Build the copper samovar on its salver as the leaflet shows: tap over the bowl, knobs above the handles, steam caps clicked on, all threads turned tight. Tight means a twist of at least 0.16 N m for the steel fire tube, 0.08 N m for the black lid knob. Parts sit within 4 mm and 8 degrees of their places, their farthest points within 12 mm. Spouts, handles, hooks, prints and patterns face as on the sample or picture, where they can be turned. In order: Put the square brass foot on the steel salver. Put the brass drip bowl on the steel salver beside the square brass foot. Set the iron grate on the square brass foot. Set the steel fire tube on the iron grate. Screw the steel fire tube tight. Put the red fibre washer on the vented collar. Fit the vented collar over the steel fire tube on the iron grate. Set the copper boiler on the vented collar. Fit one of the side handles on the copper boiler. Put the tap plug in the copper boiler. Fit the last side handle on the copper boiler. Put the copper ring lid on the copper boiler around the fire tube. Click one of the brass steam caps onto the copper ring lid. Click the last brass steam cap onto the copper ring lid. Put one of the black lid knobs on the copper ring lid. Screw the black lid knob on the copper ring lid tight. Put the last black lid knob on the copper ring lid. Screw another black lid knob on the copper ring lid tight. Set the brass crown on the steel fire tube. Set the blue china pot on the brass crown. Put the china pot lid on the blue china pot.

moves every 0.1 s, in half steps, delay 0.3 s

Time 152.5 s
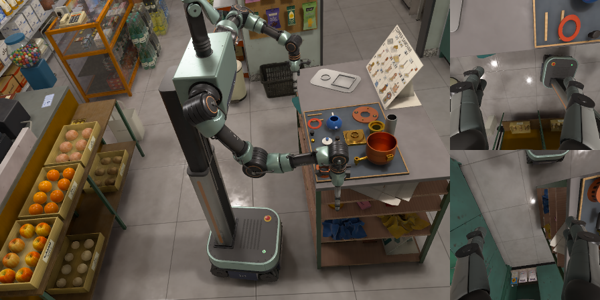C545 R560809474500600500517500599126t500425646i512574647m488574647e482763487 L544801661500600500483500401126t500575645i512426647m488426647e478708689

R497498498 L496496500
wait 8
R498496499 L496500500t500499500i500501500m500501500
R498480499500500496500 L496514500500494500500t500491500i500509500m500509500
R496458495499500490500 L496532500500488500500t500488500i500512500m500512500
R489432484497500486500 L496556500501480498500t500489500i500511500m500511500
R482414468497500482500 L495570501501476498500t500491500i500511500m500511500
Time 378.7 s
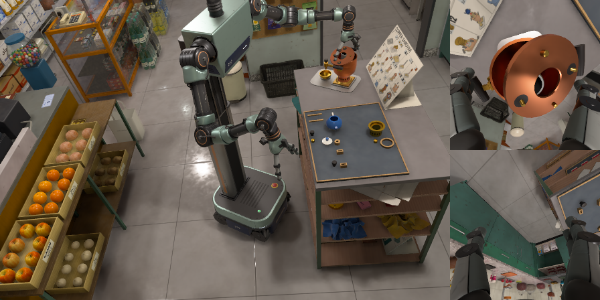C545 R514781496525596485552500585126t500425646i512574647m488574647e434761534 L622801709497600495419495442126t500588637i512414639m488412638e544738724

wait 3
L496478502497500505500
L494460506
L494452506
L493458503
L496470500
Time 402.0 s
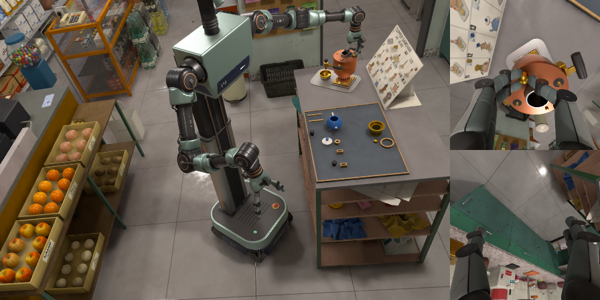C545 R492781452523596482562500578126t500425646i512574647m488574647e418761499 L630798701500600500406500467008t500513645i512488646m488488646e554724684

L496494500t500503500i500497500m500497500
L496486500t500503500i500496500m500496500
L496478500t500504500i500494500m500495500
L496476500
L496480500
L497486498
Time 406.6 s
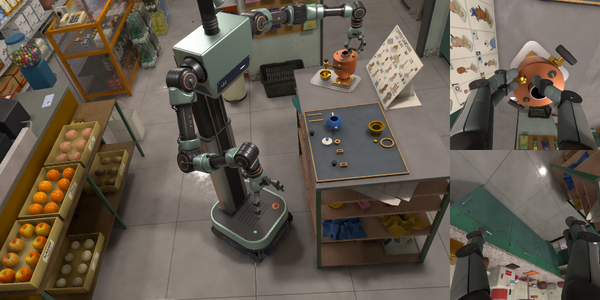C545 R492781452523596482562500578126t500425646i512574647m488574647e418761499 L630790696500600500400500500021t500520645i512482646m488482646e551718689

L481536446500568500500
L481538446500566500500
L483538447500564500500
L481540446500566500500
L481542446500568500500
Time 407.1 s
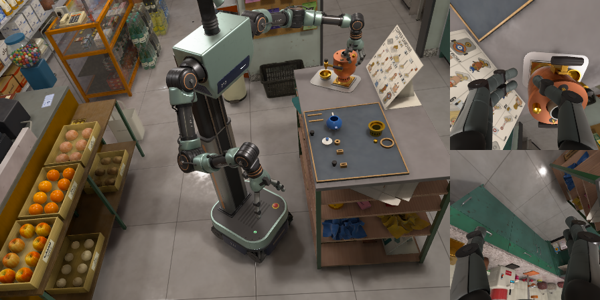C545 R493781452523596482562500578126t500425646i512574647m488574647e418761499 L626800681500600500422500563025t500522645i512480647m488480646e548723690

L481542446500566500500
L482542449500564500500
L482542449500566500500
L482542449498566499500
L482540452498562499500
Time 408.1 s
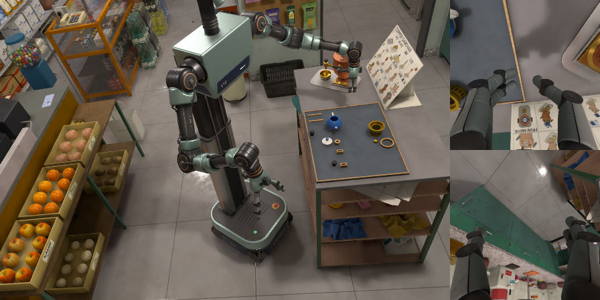C545 R492781452523596482562500578126t500425646i512574647m488574647e418761499 L618822654500600500526500596025t500522645i512480647m488480646e544744676

hold
L497498501500500500500
hold
B501500499
B507498490
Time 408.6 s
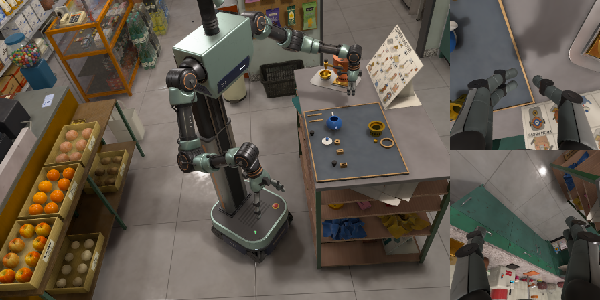C545 R492781452523596482562500578126t500425646i512574647m488574647e418761499 L617824652500600500536500593025t500522645i512480647m488480646e543747674

B517494473
B528490455
B536487442
B540485437
B538486439
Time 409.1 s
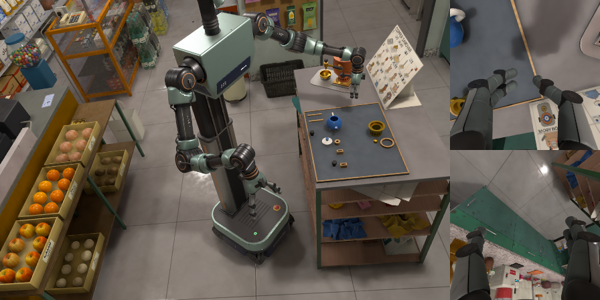C545 R487780447522595480566500575126t500425646i512574647m488574647e416761498 L622824640500600499541501591025t500522645i512480647m488480646e547747668

B530489451
B521492466
B508497486
hold
hold
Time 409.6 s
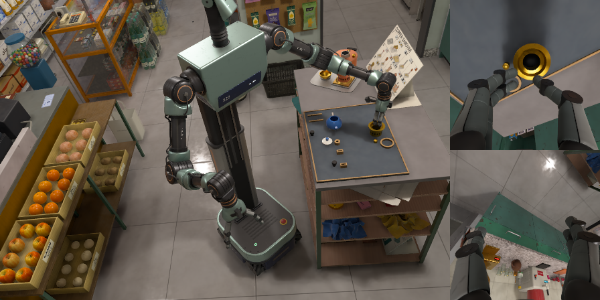C545 R465782421518596477580499560126t500425646i512574647m488574647e405760488 L636825582499600501559500581025t500522645i512480647m488480646e569747627

hold
hold
hold
hold
hold
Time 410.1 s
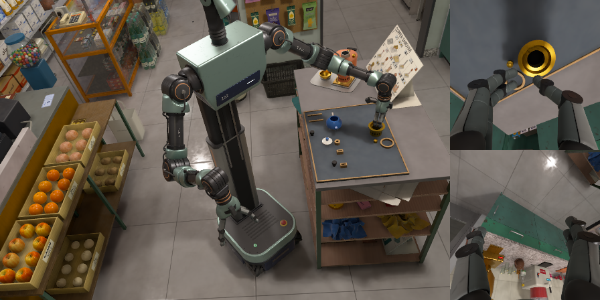C545 R462781424517595476581500559126t500425646i512574647m488574647e403760488 L636824583500600500560500580025t500522645i512480647m488480646e570747623

hold
hold
hold
L496506495500508500500
L491514488500520500500
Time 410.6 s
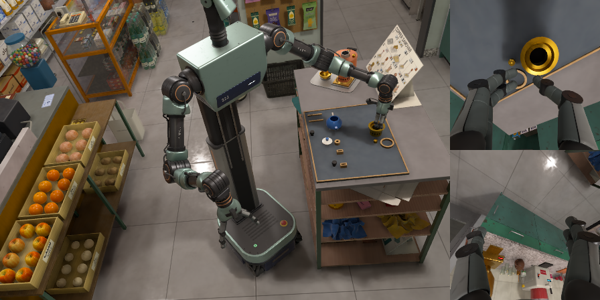C545 R462781422517596476581500559126t500425646i512574647m488574647e403761488 L636824581500600500560500580025t500522645i512480647m488480646e570747623

L485524479500534500500
L481532477498544499500
L477540479498550499500
L481540486501550498500
L485534491501538498500
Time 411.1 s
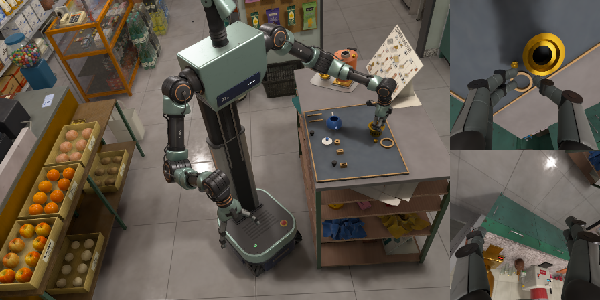C545 R463781422517596476581500559126t500425646i512574647m488574647e403761488 L634828578500600500573500568025t500522645i512480647m488480646e569749620

L491524495500524500500
L496512500500512500500
L497504501500506500500
hold
hold
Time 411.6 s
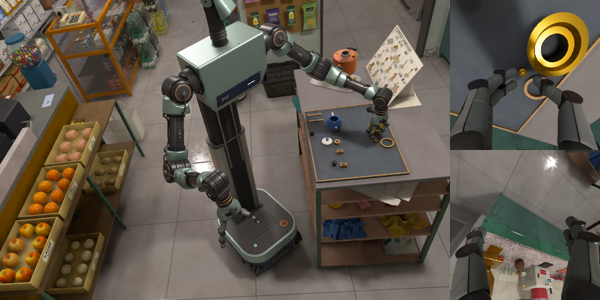C545 R462781422517596476581500559126t500425646i512574647m488574647e403761488 L631837575500600500592500540025t500522645i512480647m488480646e566754615

hold
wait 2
L500498500
L502498501
L499498502
hold
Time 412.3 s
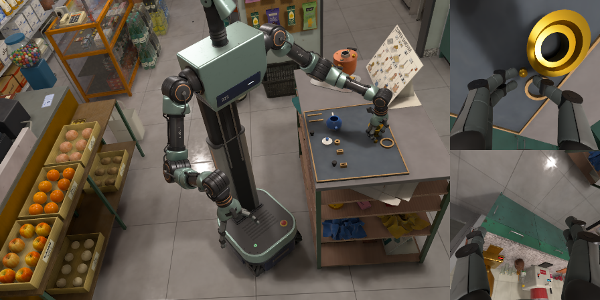C545 R462781422517596476581500559126t500425646i512574647m488574647e403761488 L631838575500600500592500539025t500522645i512480647m488480646e566754614

hold
hold
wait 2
L497514498
L495528497
L495534497
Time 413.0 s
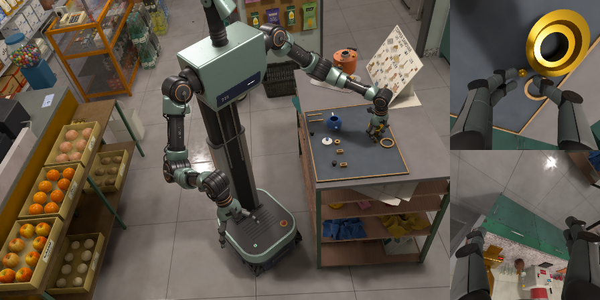C545 R462781422517596476581500559126t500425646i512574647m488574647e403761488 L631838575500600500592500539025t500522645i512480647m488480646e566754614

L497528501
L497516501
hold
hold
hold
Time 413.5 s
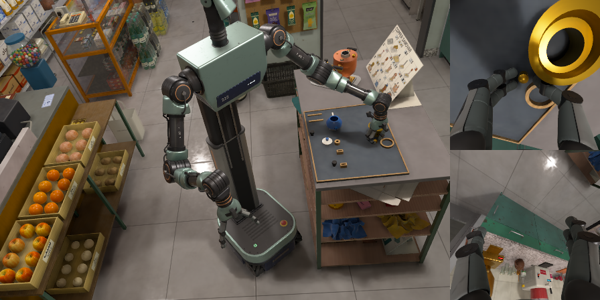C545 R462781422517596476581500559126t500425646i512574647m488574647e403761488 L631845575500600500592500539025t500522645i512480647m488480646e566755609

Lt500495500i500505500m500505500
hold
Lt500495500i500505500
Lt500495500i500505500m500505500
Lt500495500i500505500m500505500
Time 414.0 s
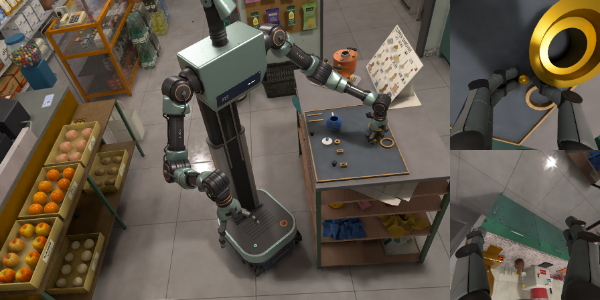C545 R462781422517596476581500559126t500425646i512574647m488574647e403761488 L630845575500600500592500539021t500519645i512481647m488481646e566755608

Lt500495500i500505500
Lt500501500i500501500m500505500
Lt500497498i500503498m500502499
Lt500494497i500505497m500503498
L499498502t500489496i500507497m500505497
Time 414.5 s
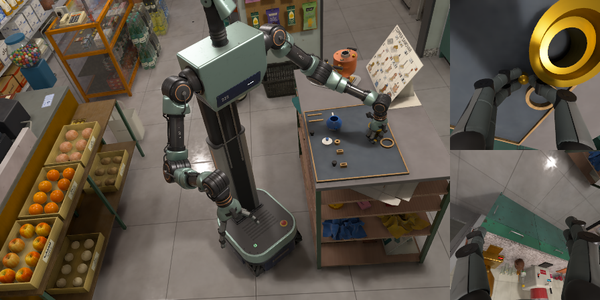C545 R462781422517596476581500559126t500425646i512574647m488574647e403761488 L631845575500600500592500539010t500514646i512487647m488487647e566755608

hold
Lt500492497
hold
hold
L497480501
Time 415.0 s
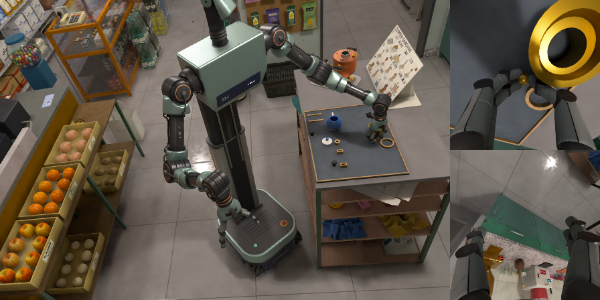C545 R462781422517596476581500559126t500425646i512574647m488574647e403761488 L631845575500600500592500539008t500513645i512487646m488488646e566755608

L499462502
L503438507498498499500
L509420512498494499500
L521408527500490500500
L533402541500488500500
L542402554500488500500
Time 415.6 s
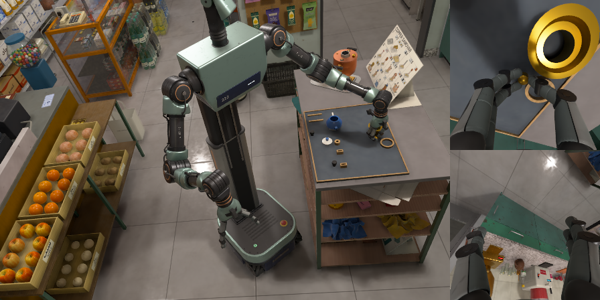C545 R463781422517596476581500559126t500425646i512574647m488574647e403761488 L631838575500600500592500539008t500513645i512487646m488488646e566754614

L544408559500490500500
L546408563500488500500
L548410564500488500500
L545416560500488500500
L540426554500490500500
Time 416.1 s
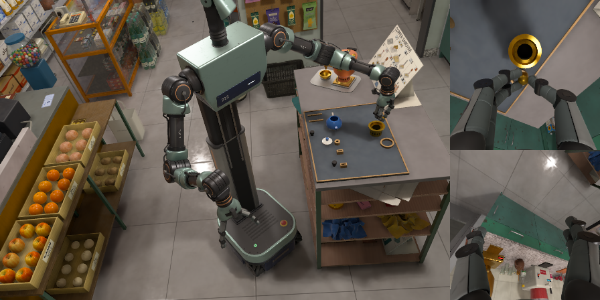C545 R462781422517596476581500559126t500425646i512574647m488574647e403761488 L640814586501600500588499548008t500513645i512487646m488488646e573740628

L530440544500492500500
L518460528500496500500
L510478515
hold
hold
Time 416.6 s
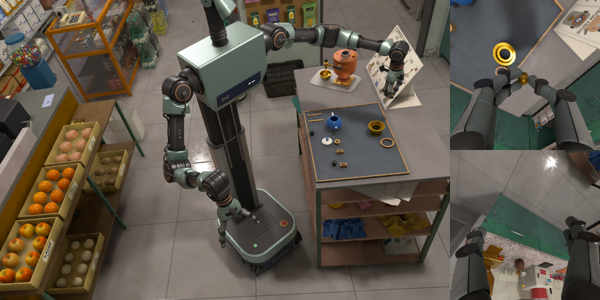C545 R463781422517596476581500559126t500425646i512574647m488574647e403761488 L651795600501600500583499556008t500513645i512487646m488488646e580724635

L495498501
hold
hold
hold
hold
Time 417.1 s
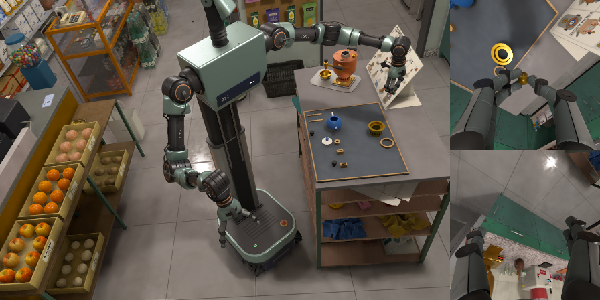C545 R463781422517596476581500559126t500425646i512574647m488574647e403761488 L653792602501600500582499557008t500513645i512487646m488488646e581722636

L496496500
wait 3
B500500503
B498500514
B496500529
B493499543
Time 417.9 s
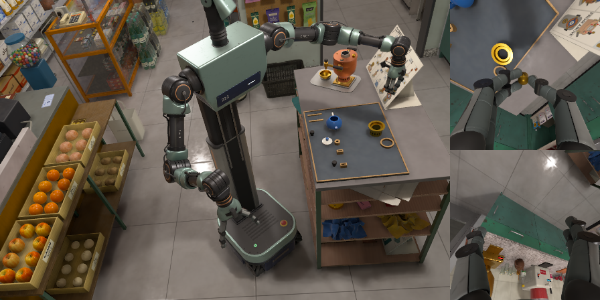C545 R463781422517596476581500559126t500425646i512574647m488574647e403761488 L653792602501600500582499557008t500513645i512487646m488488646e580722636

B491499556
B489499565
B489499571
B489499575
B489499574
